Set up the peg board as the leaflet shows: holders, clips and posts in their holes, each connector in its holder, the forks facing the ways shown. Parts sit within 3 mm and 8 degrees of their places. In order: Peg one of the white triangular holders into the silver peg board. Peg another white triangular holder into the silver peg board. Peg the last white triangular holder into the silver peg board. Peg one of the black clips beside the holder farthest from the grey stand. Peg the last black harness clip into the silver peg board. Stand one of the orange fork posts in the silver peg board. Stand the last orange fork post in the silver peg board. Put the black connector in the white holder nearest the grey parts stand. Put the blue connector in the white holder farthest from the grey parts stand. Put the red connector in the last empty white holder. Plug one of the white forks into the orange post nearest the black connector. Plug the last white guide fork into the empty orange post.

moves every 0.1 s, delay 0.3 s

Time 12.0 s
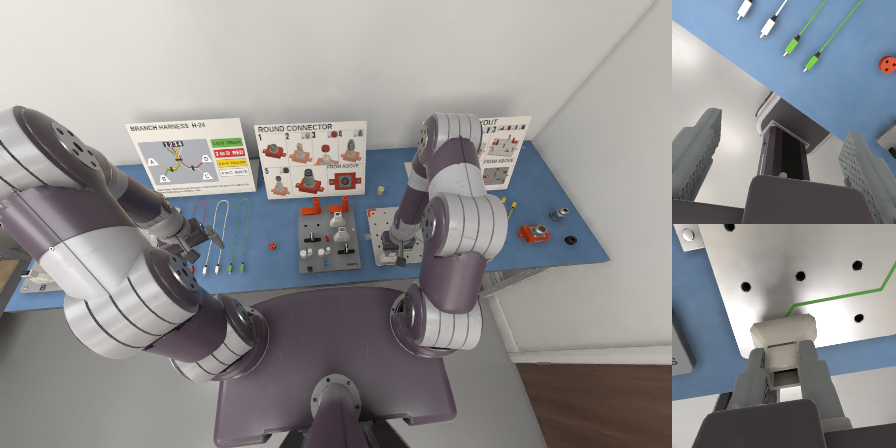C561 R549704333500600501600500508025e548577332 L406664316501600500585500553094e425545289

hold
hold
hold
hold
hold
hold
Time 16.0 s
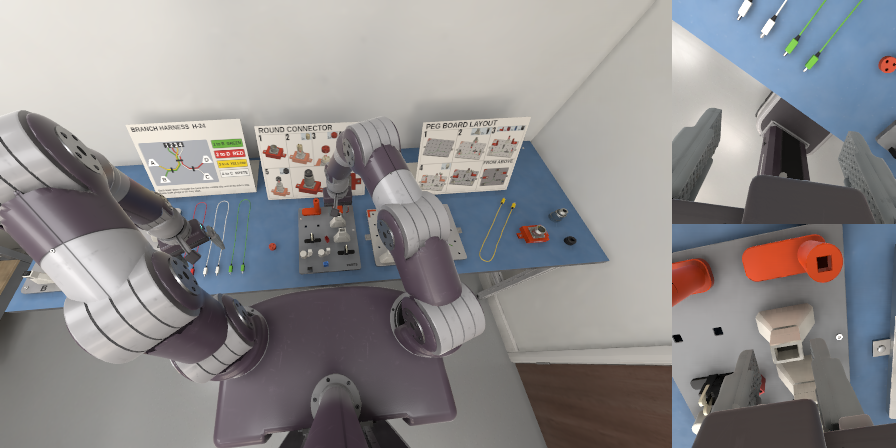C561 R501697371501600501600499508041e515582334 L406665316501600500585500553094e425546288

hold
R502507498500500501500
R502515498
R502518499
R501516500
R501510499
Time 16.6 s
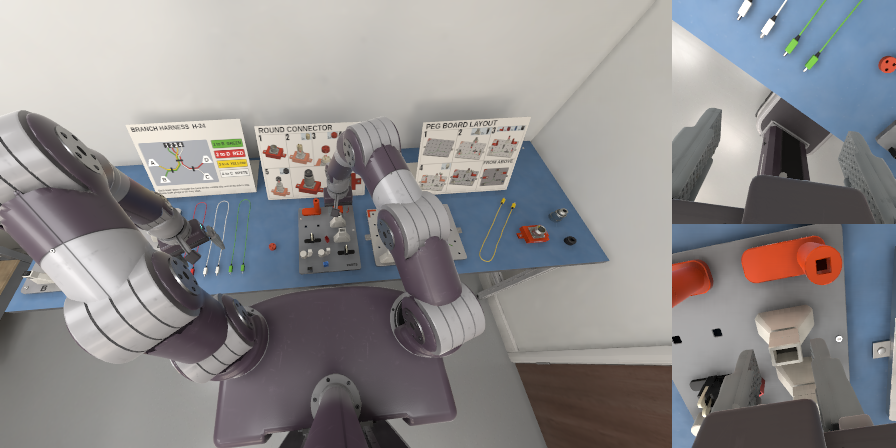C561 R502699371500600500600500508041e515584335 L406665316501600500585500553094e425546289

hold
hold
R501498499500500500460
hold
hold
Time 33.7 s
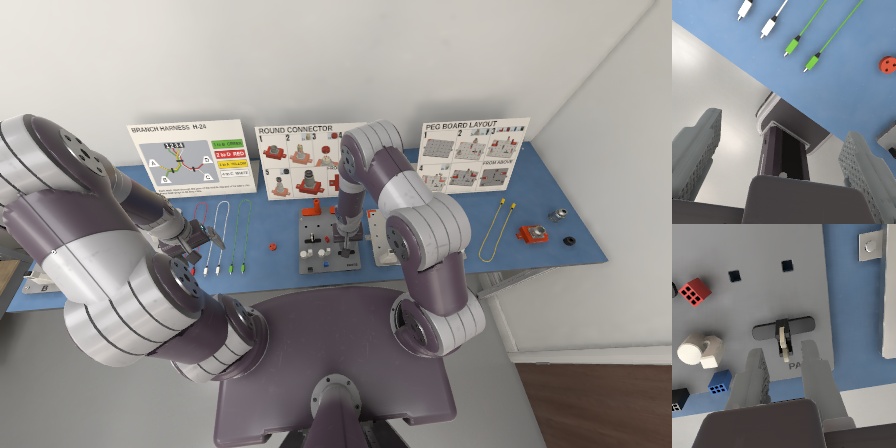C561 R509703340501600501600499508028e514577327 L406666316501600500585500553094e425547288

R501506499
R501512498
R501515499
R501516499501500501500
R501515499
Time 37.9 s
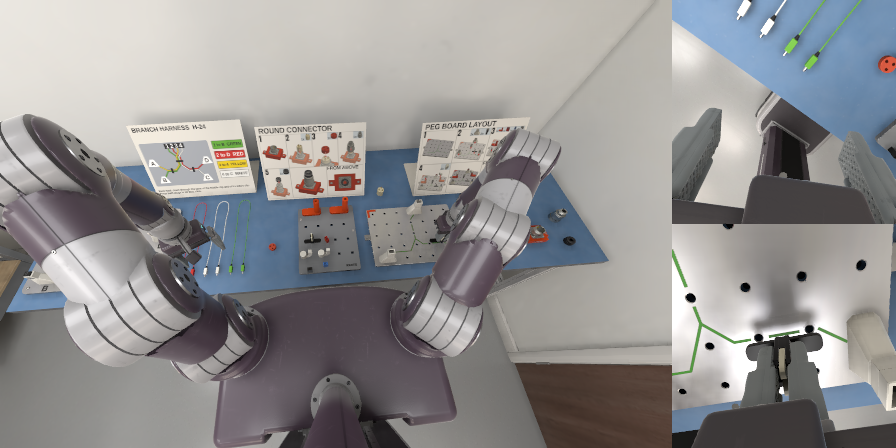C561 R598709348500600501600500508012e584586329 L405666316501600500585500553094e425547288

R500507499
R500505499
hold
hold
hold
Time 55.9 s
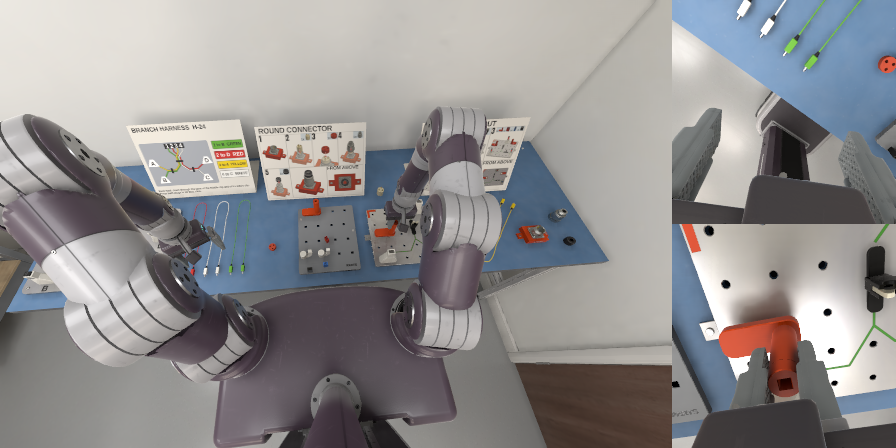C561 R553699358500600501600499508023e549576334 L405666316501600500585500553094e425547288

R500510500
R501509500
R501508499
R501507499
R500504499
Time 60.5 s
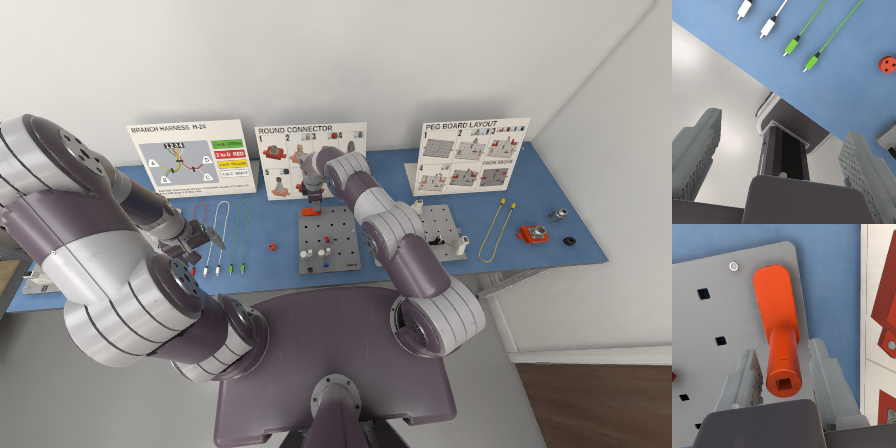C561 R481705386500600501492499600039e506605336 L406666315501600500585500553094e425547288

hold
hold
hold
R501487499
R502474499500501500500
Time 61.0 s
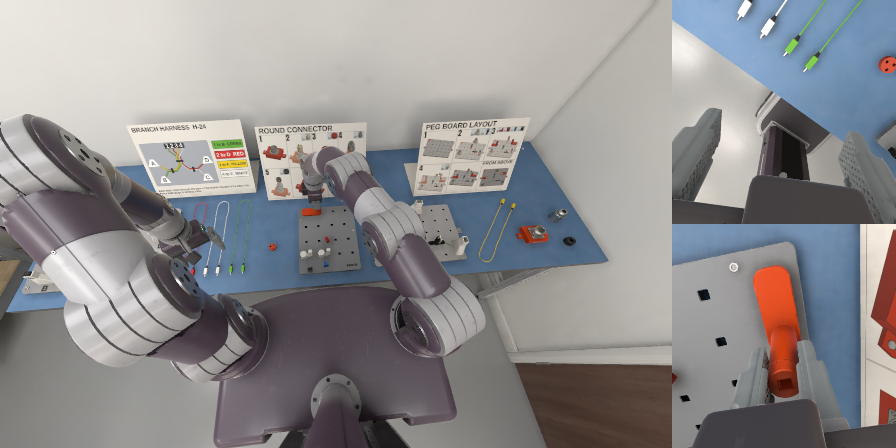C561 R481705386500600501493499600023e506605336 L406666316501600500585500553094e425547288

R508459499500505500500
R518452497499512500500
R535453496499524500500
R550463495499535500500
R559475494499542500500
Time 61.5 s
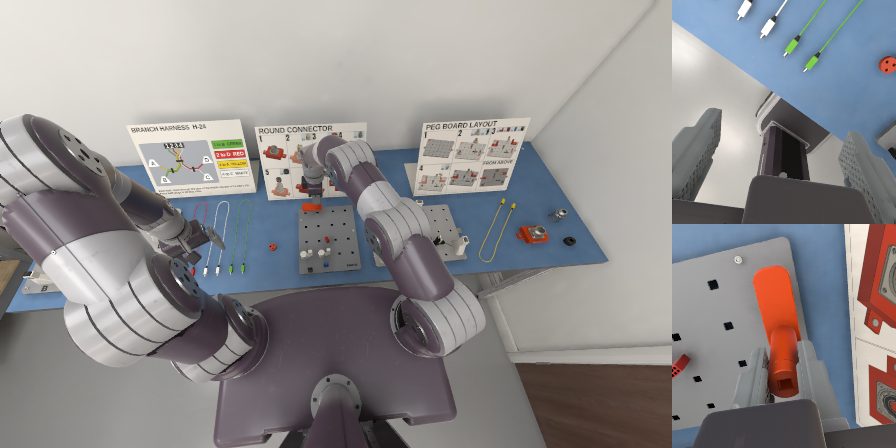C561 R484690385499600502501498600023e509590334 L406666315501600500585500553094e426547288

R561485494499544500500
R561492494499544499500
R561496494499545499500
R561498494499545500500
R561499494499544500500
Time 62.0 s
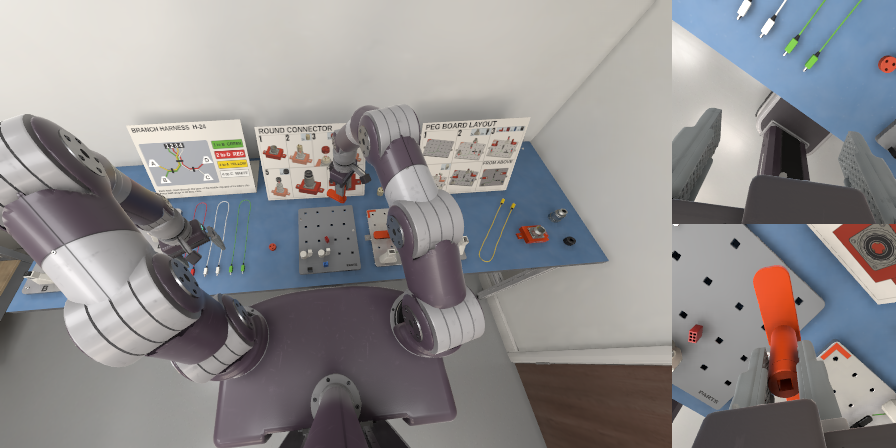C561 R512679383499600502567499574023e525573333 L406666316501600500585500553094e425547288

R562500494499545499500
R561500494499545499500
R561500494500545499500
R561499495500545499500
R560499494500544500500
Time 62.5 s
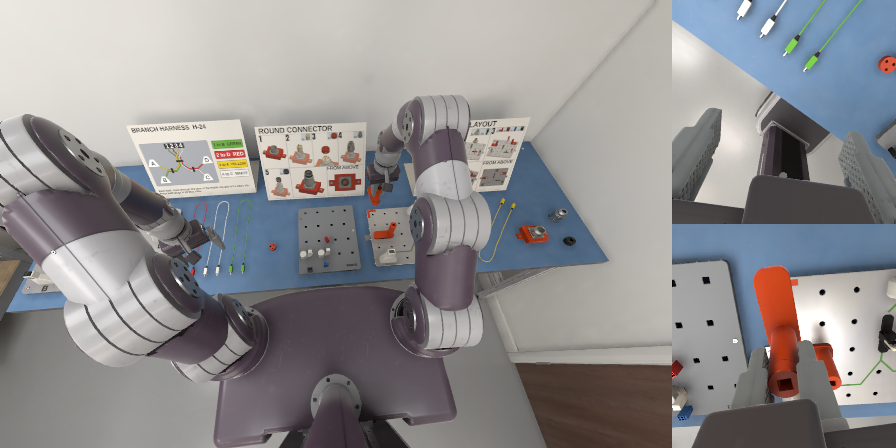C561 R544678379500600501600500502023e543569332 L406666316501600500585500553094e425547288

R561500494500544500500
R562502495500545499500
R560505495500544499500
R558511495500542499500
R554519495500540499500
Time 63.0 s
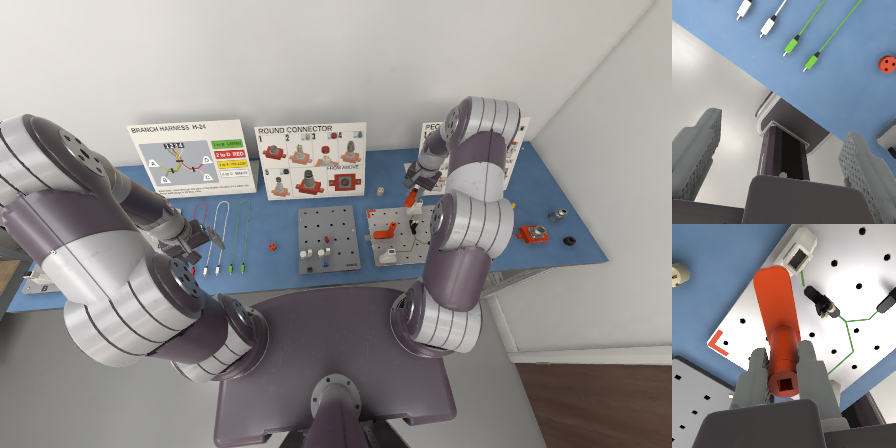C561 R575679376500600501570501428023e561570331 L405666316501600500585500553094e425547288

R545529495500533499500
R534535496500525499500
R520535498501515499500
R508529499501506499500
R502517498
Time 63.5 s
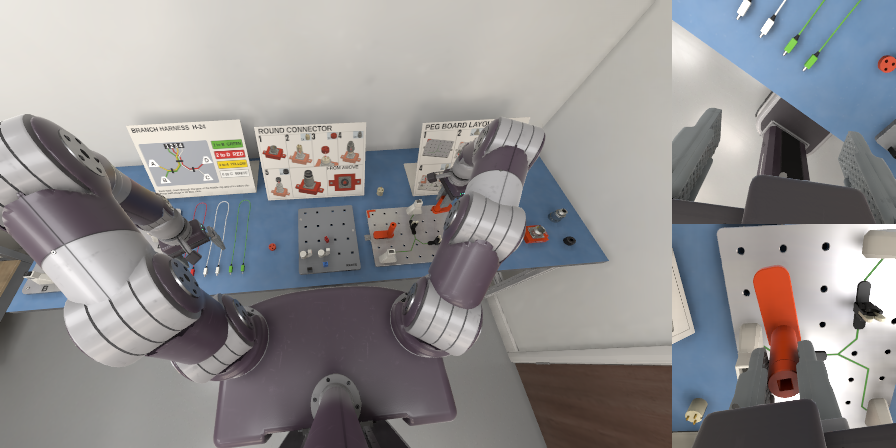C561 R600691374500600500513500401023e577584331 L405665316501600500585500553094e425547288

R500505499
hold
hold
hold
hold
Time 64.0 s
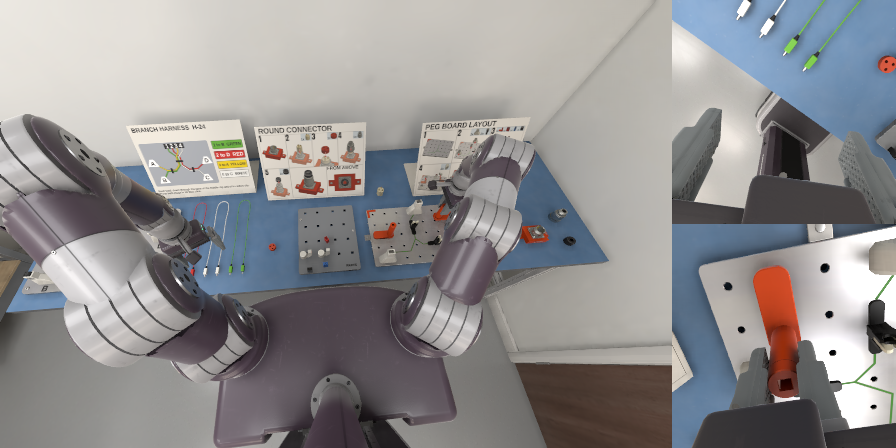C561 R602699374500600500508500400023e579590332 L405666316501600500585500553094e425547288

R499499499
hold
hold
R499498499
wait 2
R500504499500501499500
R500509499499501499500
R500511499
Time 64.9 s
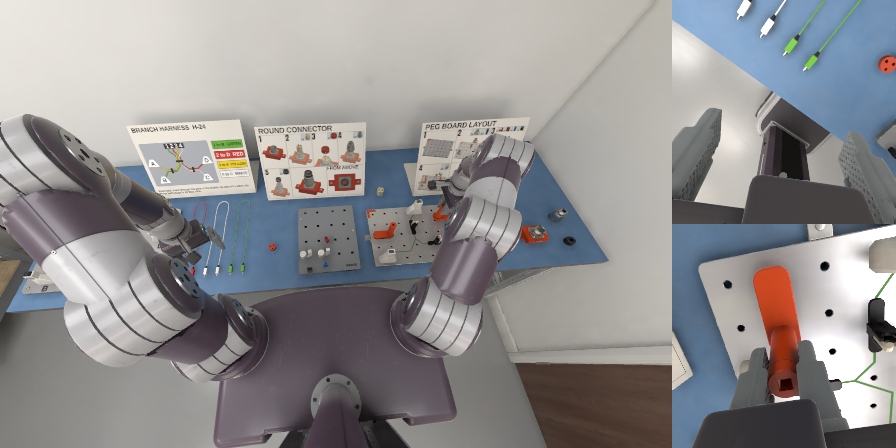C561 R602699374500600500508500400023e578590332 L405666316500600500585500553094e425547288

R500509499
R500508499
R500507499
R500503499
hold
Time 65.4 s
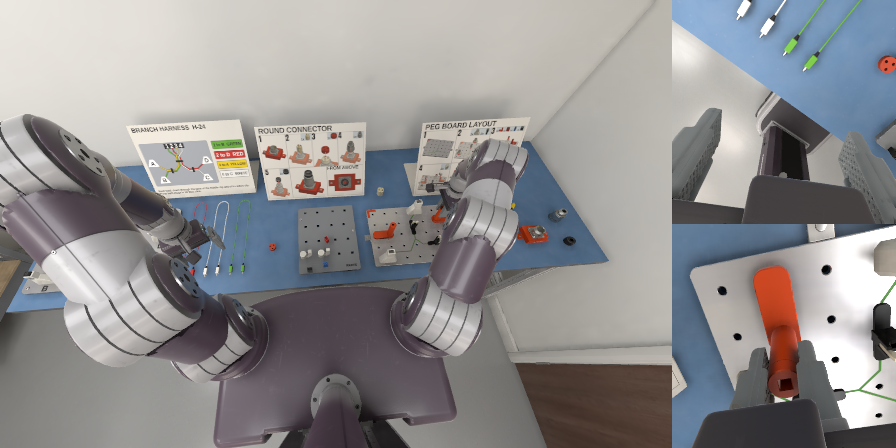C561 R602704374501600499507499400023e579595333 L405666316500600500585500553094e425547288

hold
R500501499500500500513
hold
hold
hold
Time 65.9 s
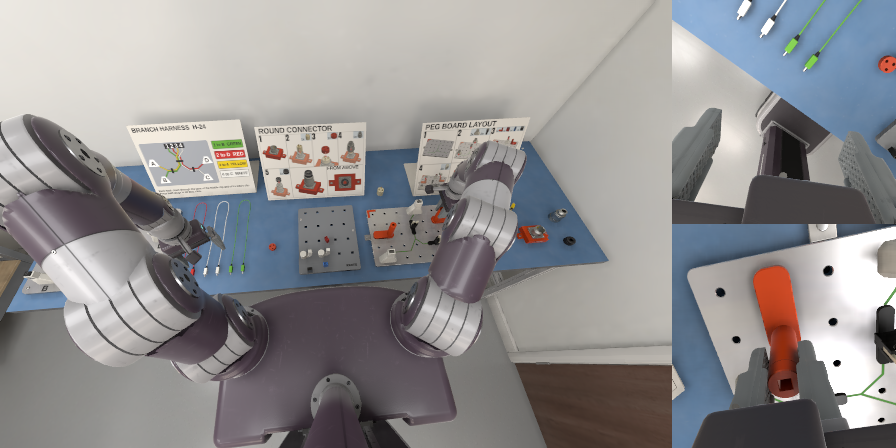C561 R602705374501600499507499400036e579596334 L405666316501600500585500553094e425547288

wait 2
R499487499
R498476499
R494468498
R485469494
R465476487
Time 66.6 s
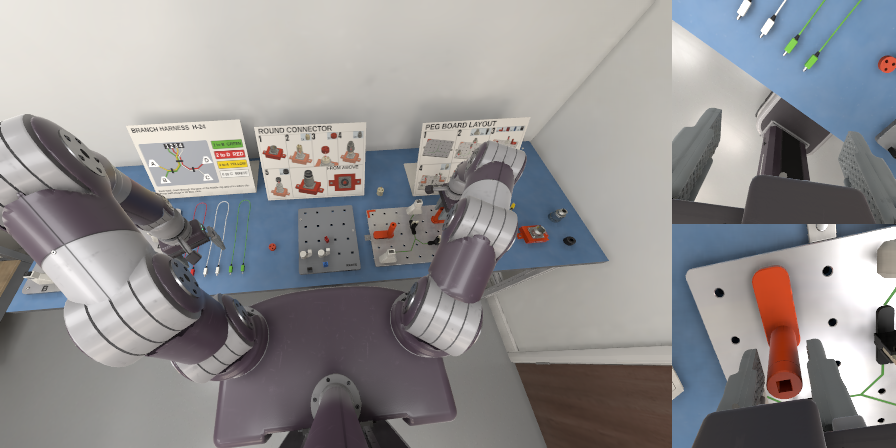C561 R602702374501600500507500400036e578592333 L405666316500600500585500553094e425547288

R447486481
R438494477e467473501 Le500500499
R435498475500500500497
R436499474
R436500474
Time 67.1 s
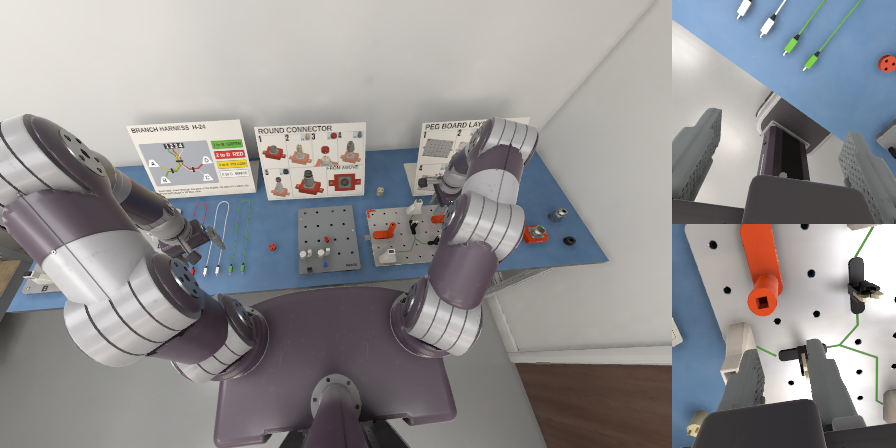C561 R585691369502600500507500400036e566576331 L405666316500600500585500553094e425547288

R437499474
R437499473
R437499472
R437500472499499502497
R438500472
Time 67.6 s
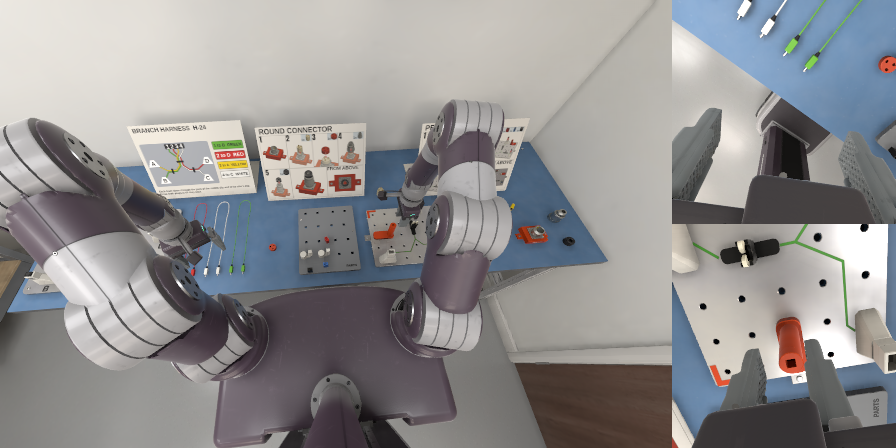C561 R552692356502600501507501400033e545569330 L405666316500600500585500553094e425548288

R438500471500500501500
R439500471
R439500469
R440502470
R443504471500499502497
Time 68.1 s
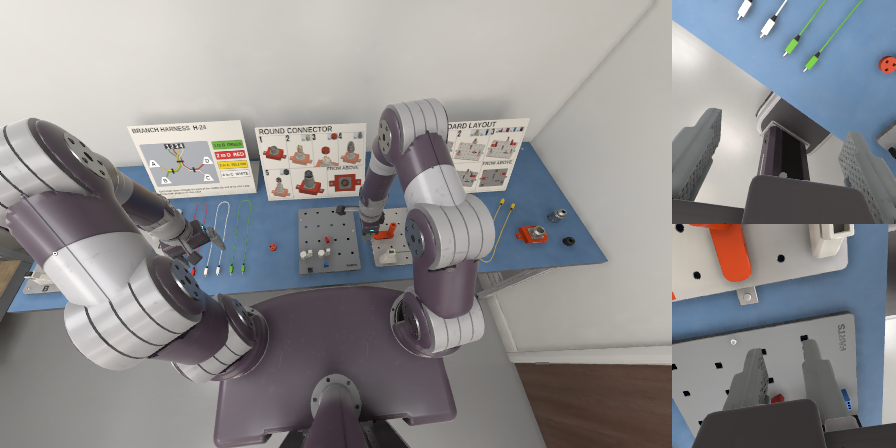C561 R519692343502600501508501400030e520567323 L406666316500600500585500553094e425548288

R445509471
R448515472
R457524476
R466531481
R480533488
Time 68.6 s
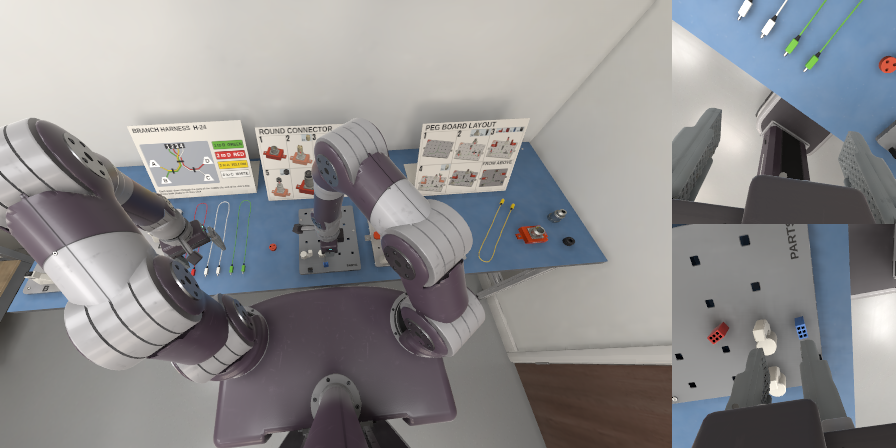C561 R488695329501600501508501400027e498571312 L406666316501600500585500553094e426548289

R491529494
R498517497
R500506499
hold
hold
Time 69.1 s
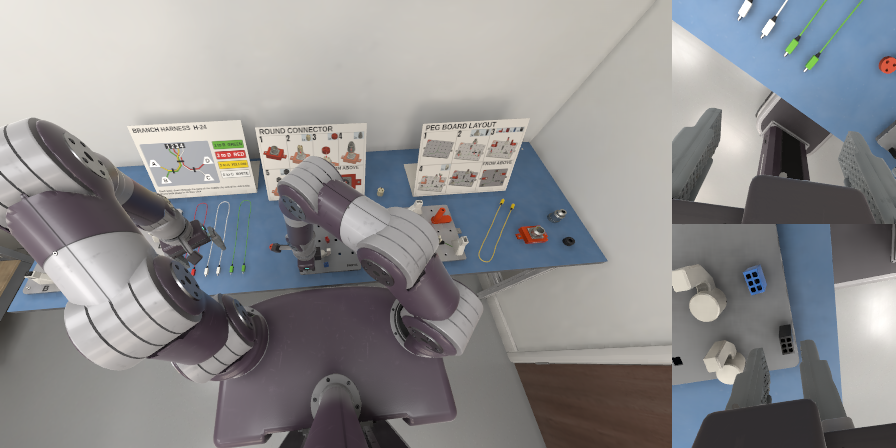C561 R475709323501600501508501400027e488585310 L406666316501600500585500553094e426548288

R501499499
hold
R502499499
hold
R502499499
hold
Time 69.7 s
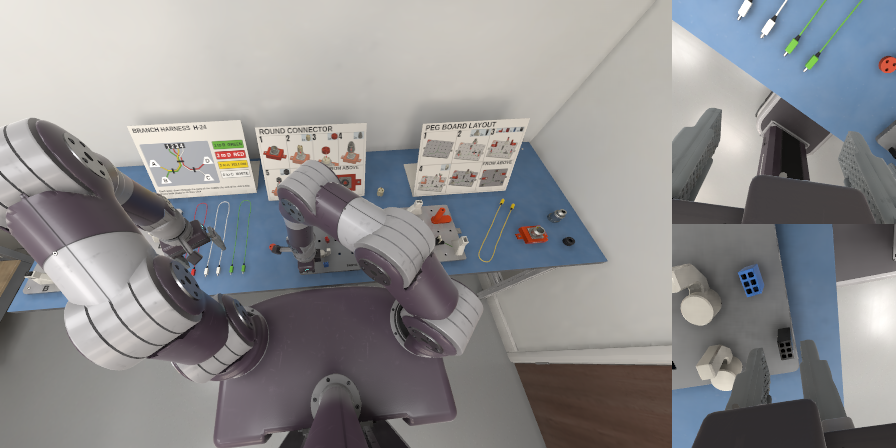C561 R475710322500600501508501400027e488585310 L406666316501600500585500553094e426548288

hold
hold
R501505499
R502510499500501500500
R502512499
R501511499
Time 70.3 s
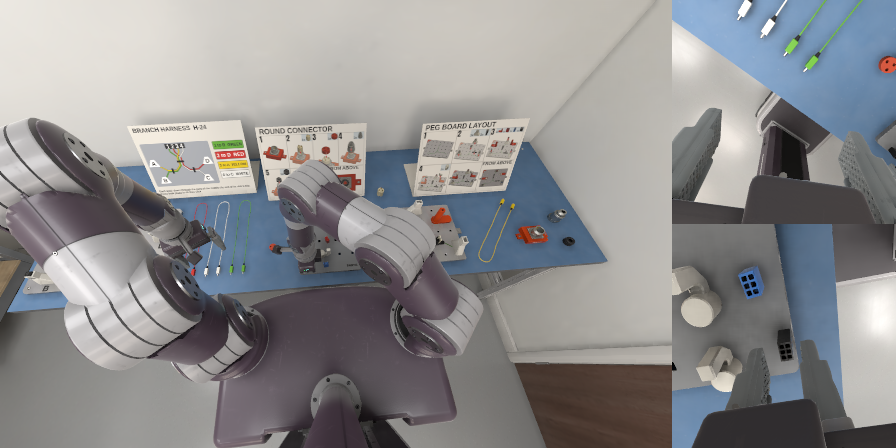C561 R476711322500600501508501400027e488586311 L406666316501600500585500553094e426548288

R501506499500500500500
hold
hold
R501499499500500500473
hold
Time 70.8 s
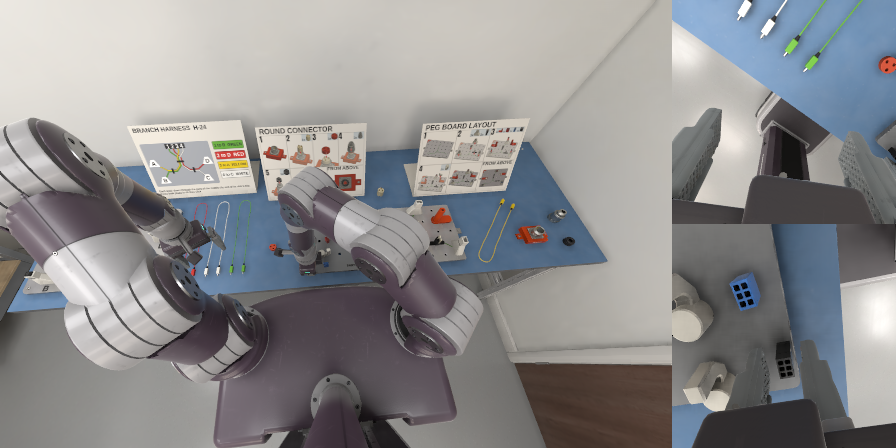C561 R476715322500600501508500400027e487590311 L406666316501600500585500553094e426548288

hold
hold
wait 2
R501486499
R503471501
R512458506
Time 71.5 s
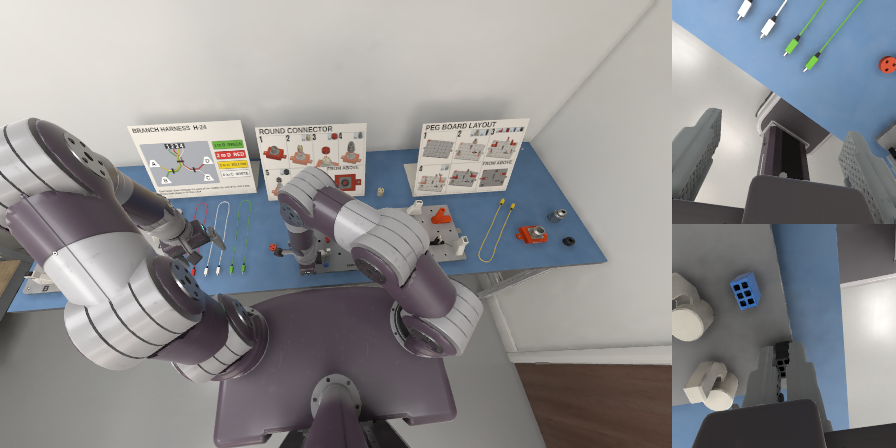C561 R476715322501600500508500400010e487590311 L406666316501600500585500553094e426548288

R523452513
R538457520
R550467524
R558479524
R561488521
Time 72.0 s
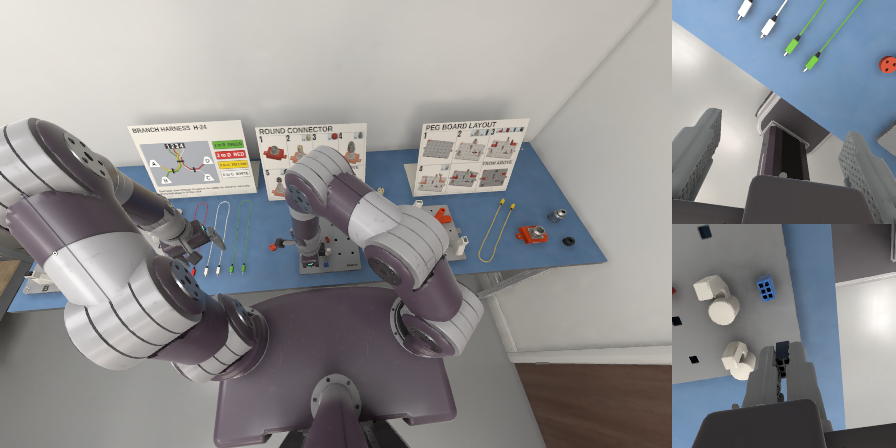C561 R482697327500600501508501400010e499571312 L406666316501600500585500553094e426548289

R564494515
R564498508
R564500503
R563501498
R560503494
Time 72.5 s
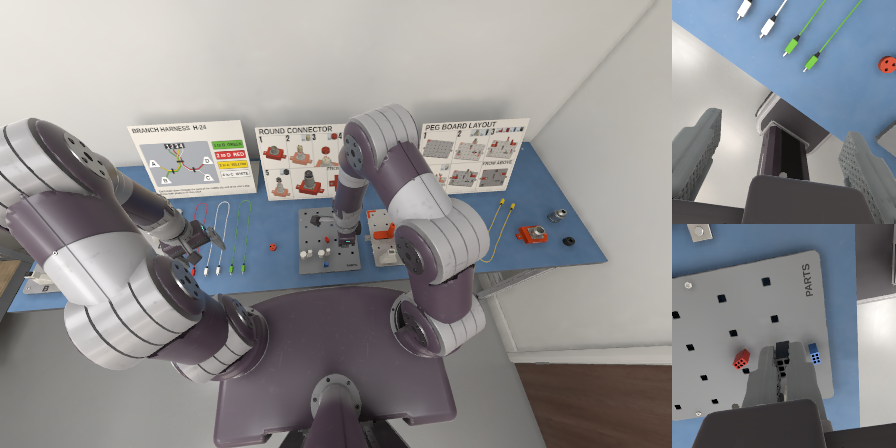C561 R513689337500600501508501400010e522564320 L406666316501600500585500553094e425548288

R555506491
R543509492
R528511494
R514507497
R504501499500500500500
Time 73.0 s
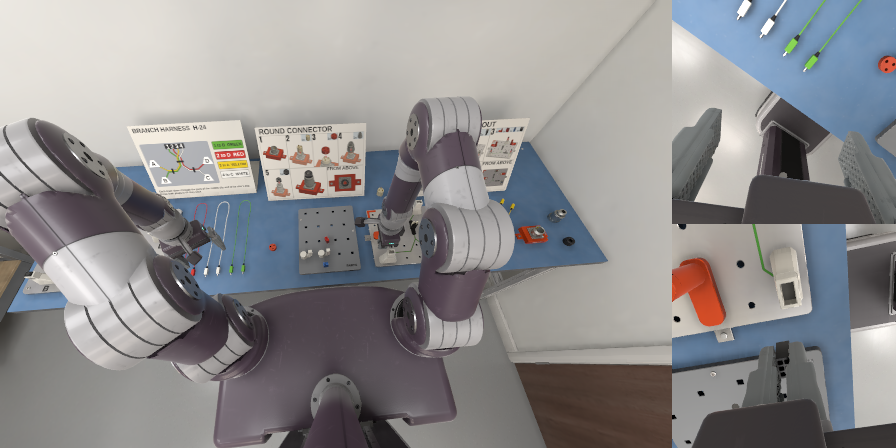C561 R543692334500600501508501400010e544566323 L405666316501600500585500553094e425548288

R500499500
hold
hold
R501502499
R502505499
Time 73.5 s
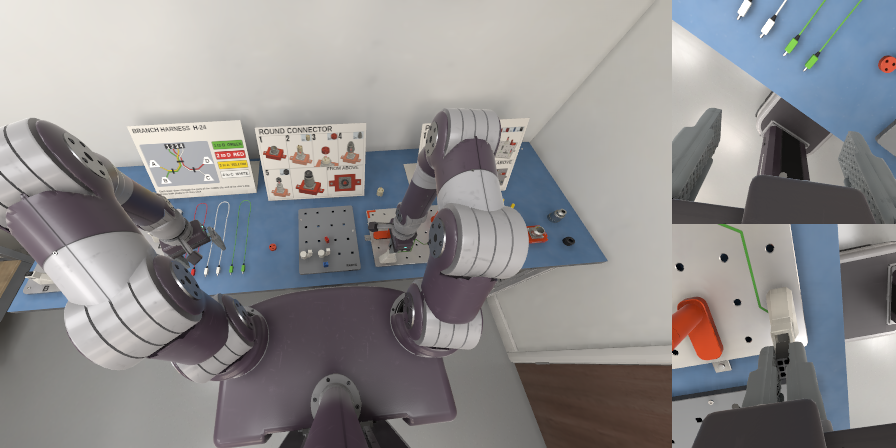C561 R548695333500600500508500400010e547568323 L406666316501600500585500553094e425548288

R502508499
R501509499
R500510499
R500509499
R500505499
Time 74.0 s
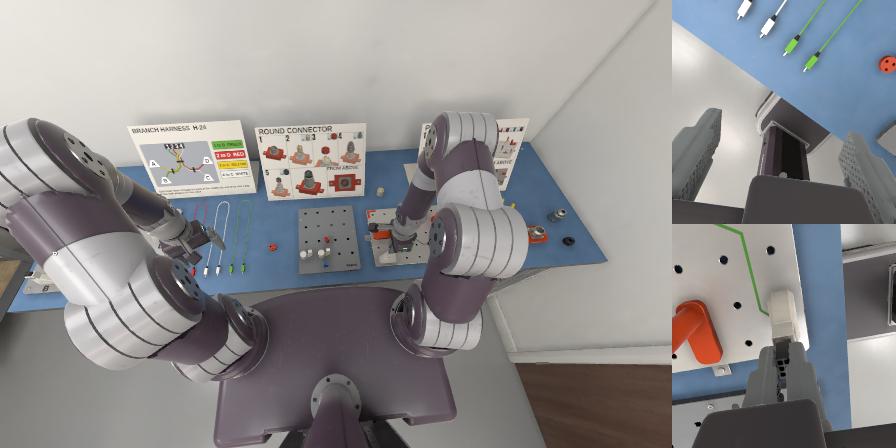C561 R549698333500600500508500400010e547572323 L405666316501600500585500553094e425548288

hold
hold
hold
R501502499500499500513
hold
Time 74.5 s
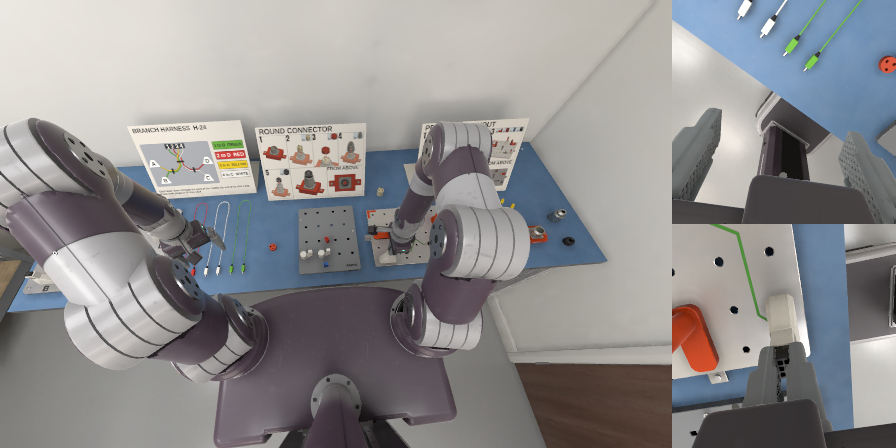C561 R549700333500600500508500400010e547574323 L406666316501600500585500553094e425548289

hold
hold
R500498499
hold
R500499499
hold
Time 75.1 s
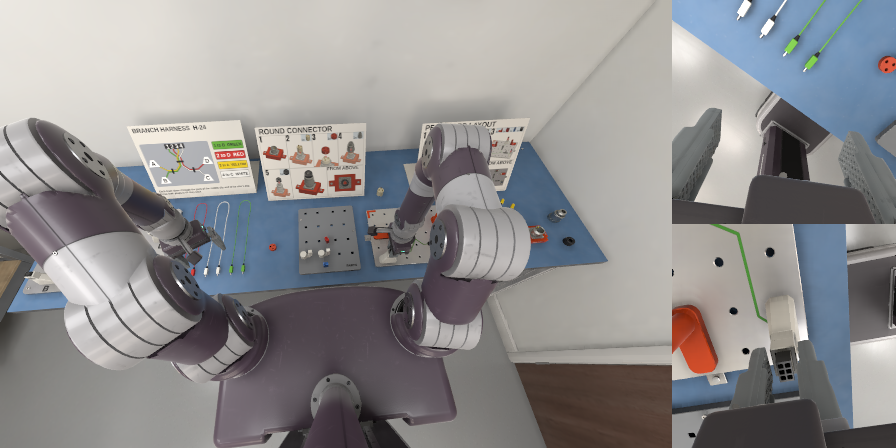C561 R549701333500600500508500400023e547575322 L405666316501600500585500553094e425548288

hold
R498488500
R492478501
R473478505500499500500
R453485507500498500503
R439491505500497500500
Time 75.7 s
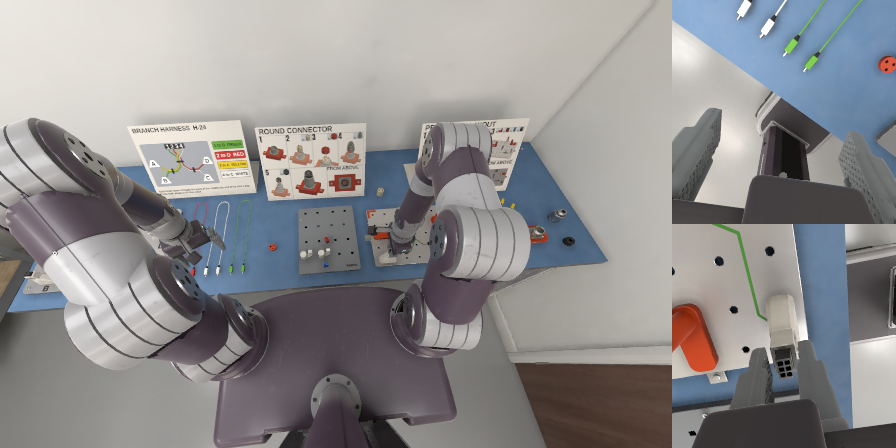C561 R548698333500600501508501400023e546570322 L405666316501600500585500553094e425548288

R435496501500497501500
R435500494500497501500
R438503488500497501500
R441508484500496501500
R446515481500497501500
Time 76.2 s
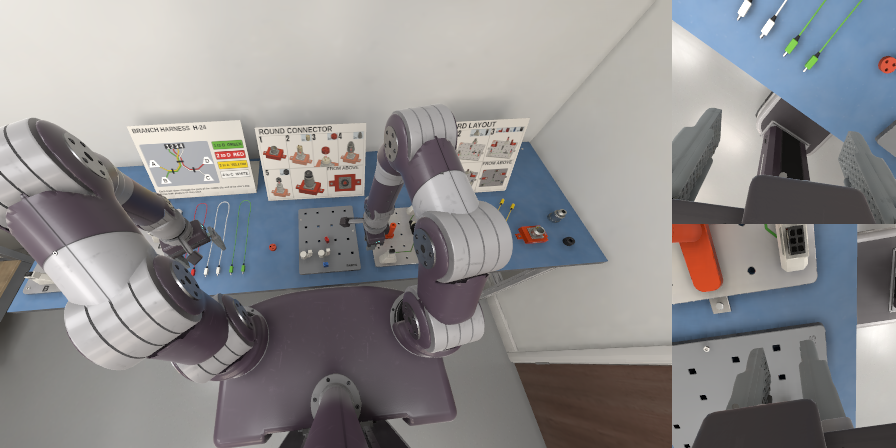C561 R521692336501600501512500401026e522567321 L406666316500600500585500553094e426548288

R457525481500498501500
R468533484
R481534489500499501500
R493528494
R499517497
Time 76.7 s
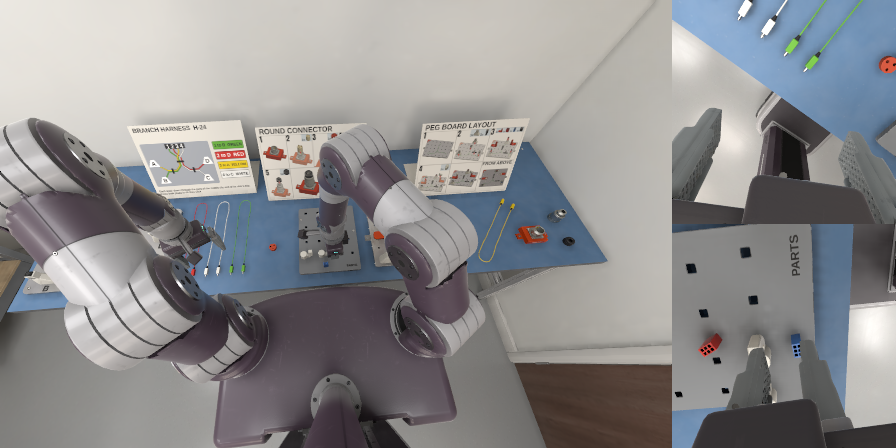C561 R494700329502600501517501401026e501577315 L406666316501600500585500553094e426548289

hold
hold
Re496498506
hold
hold
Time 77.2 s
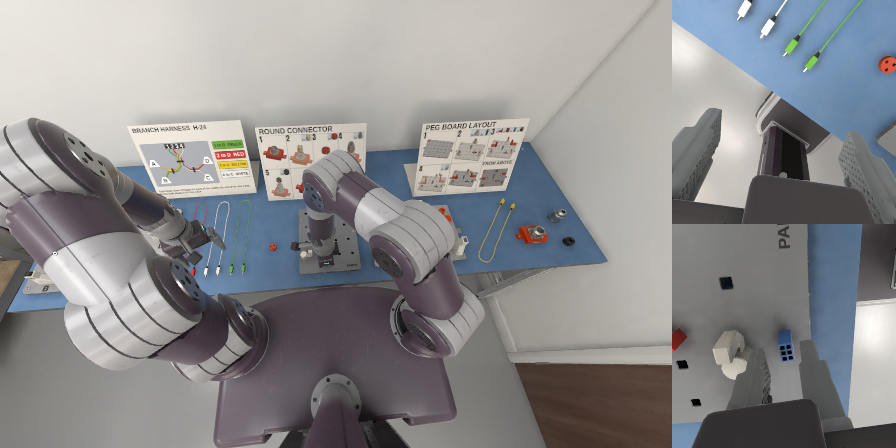C561 R490710327501600501518500402026e498584316 L406666316501600500585500553094e425548288

R502505498
R502510498500499501500
R502511498
R501509499
R501506499
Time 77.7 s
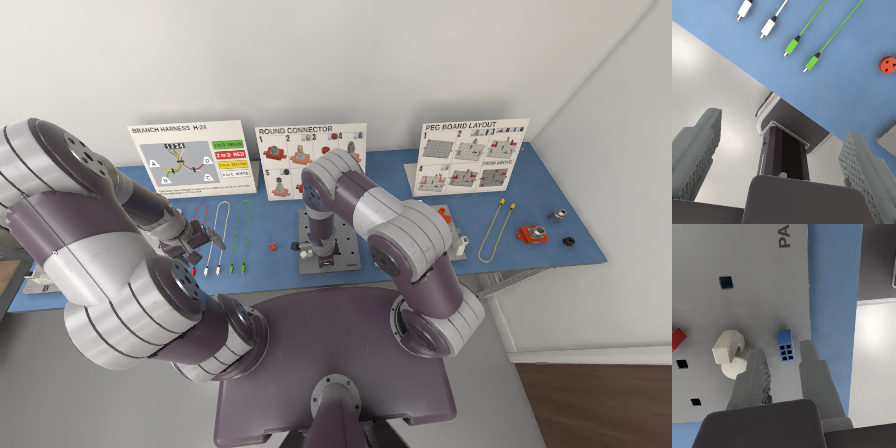C561 R490712327501600501518501402026e497586317 L406666316501600500585500553094e426548288

hold
hold
R501499499500500500474
R501499499
hold
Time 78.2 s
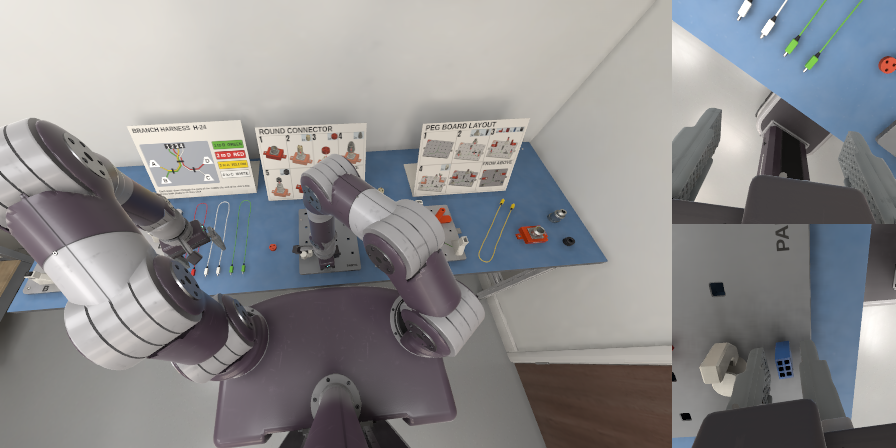C561 R490716327500600501519501402026e497589318 L406666316501600500585500553094e426548288

hold
hold
hold
R501486500
R503471501
R512458506500496500500
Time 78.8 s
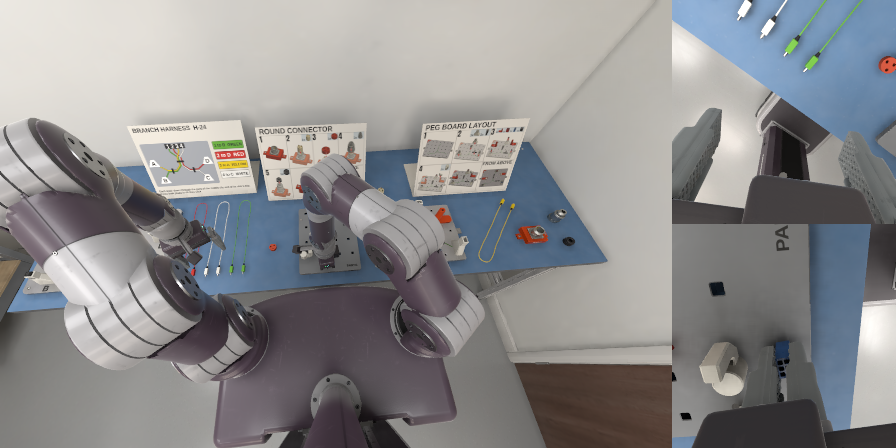C561 R490715327500600500519500402010e497589318 L406666316501600500585500553094e426548288

R523452512500492500500
R538456520500487499500
R550466526499483499500
R557478529499481499500
R561487528500480499500
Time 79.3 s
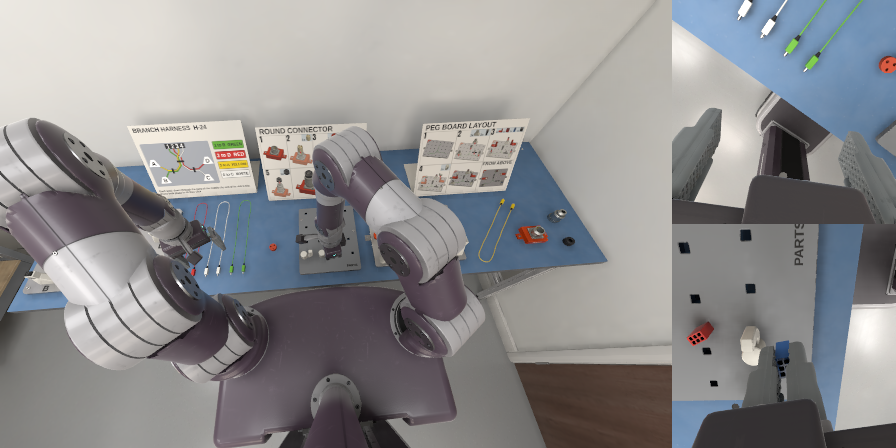C561 R499695332499600501529502404010e508570318 L406666316501600500585500553094e426548289

R564494524500479499500
R563497521500478499500
R564499518500478499500
R565500515500479499500
R566500512501479499500
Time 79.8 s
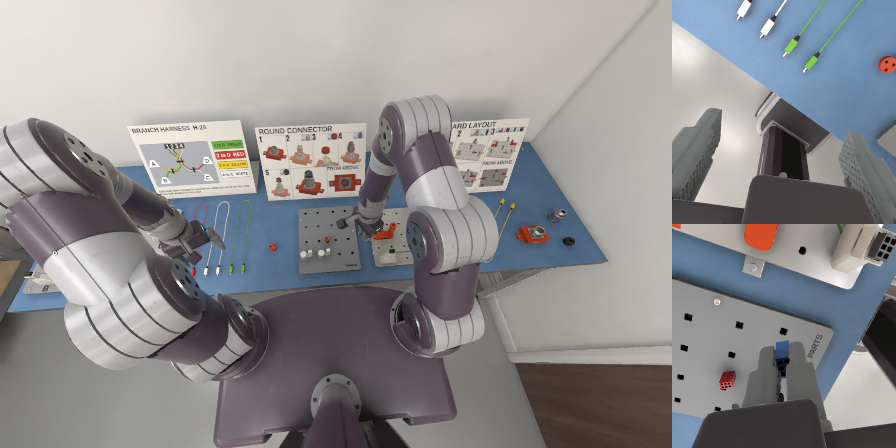C561 R530689345499600500562501422010e533565325 L406666316501600500585500553094e425548288

R566499509501478499500
R566499505501478498500
R565500501500479498500
R567500499500479499500
R567500496500479499500
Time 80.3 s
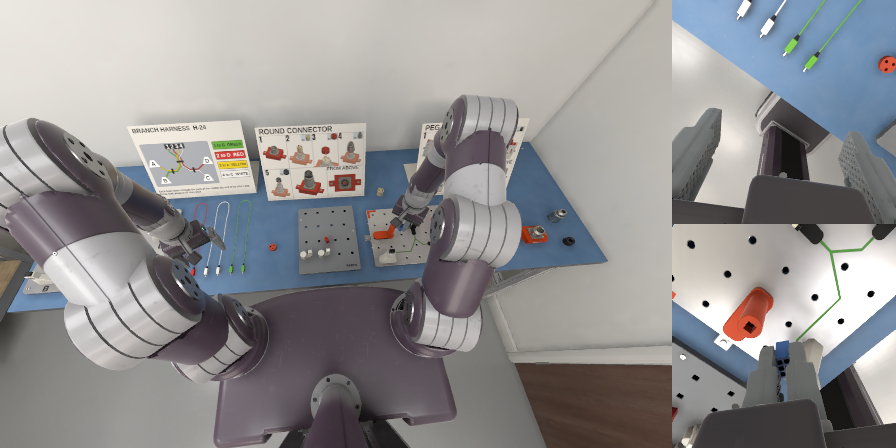C561 R564689351499600501587501451010e557566326 L405666316501600500585500553094e425548288

R565501493500480498500
R563502490500480498500
R560504488500481499500
R555506487500483499500
R543510489500486499500
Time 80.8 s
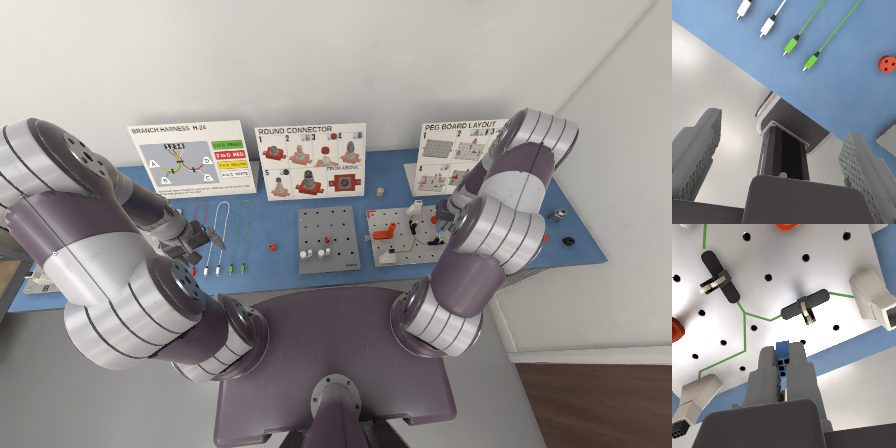C561 R598690348500600501599501487010e579571321 L405666316501600500585500553094e425548288

R527513491500491499500
R513509495
hold
R500499499
hold
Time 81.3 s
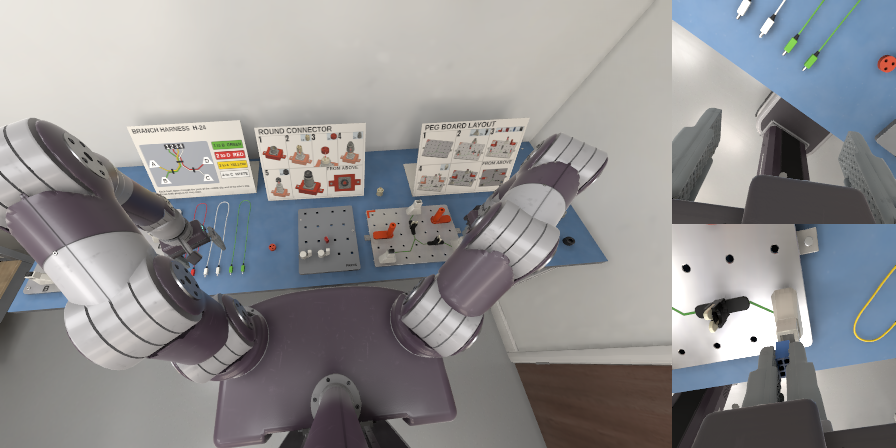C561 R616695344499600500600500507010e590578317 L405666316500600500585500553094e424548288

hold
hold
R499499499
R498499499
hold
hold
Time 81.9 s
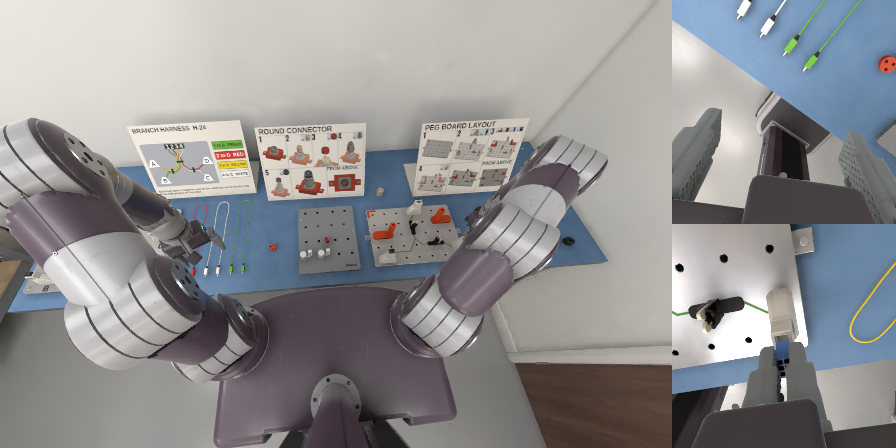C561 R617695344500600500600500507010e590578317 L405666316500600500585500553094e425548288

hold
R500502498500499499500
R500505498
R500507498
R500509499
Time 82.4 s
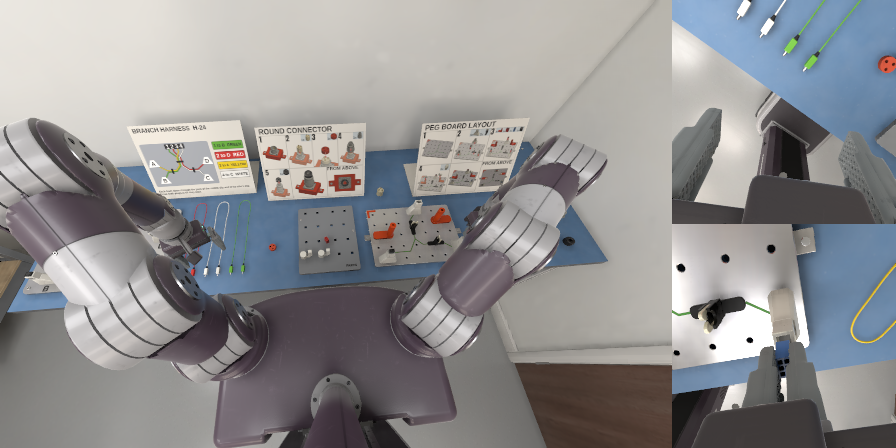C561 R617695344500600500600500508010e590579317 L405666316500600500585500553094e425548288

R500510499
R500510499
R500505499
hold
hold
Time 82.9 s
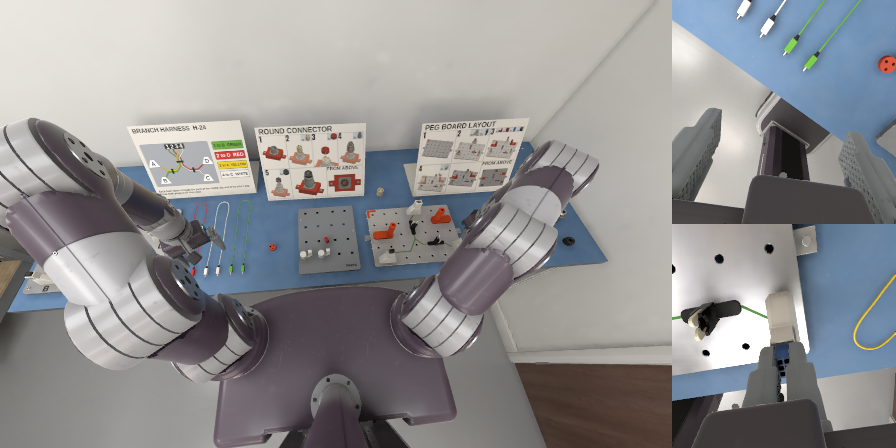C561 R617701343501600500600499508010e592583318 L405666316500600500585500553094e425548288

hold
R500501499500500500513
hold
hold
R499499498
hold
